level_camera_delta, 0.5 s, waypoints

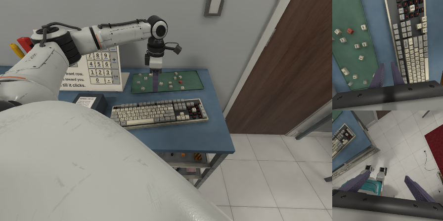R 311 72 -26, 0 100 0, 75 0 -66, 128. L -53 407 512, -8 100 -1, 4 0 -100, 25. Base. Head 41 49. Camera 1337, 0 75 66, 100 0 0

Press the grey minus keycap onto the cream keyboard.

R500500500 L394522624501515516500 B500500500
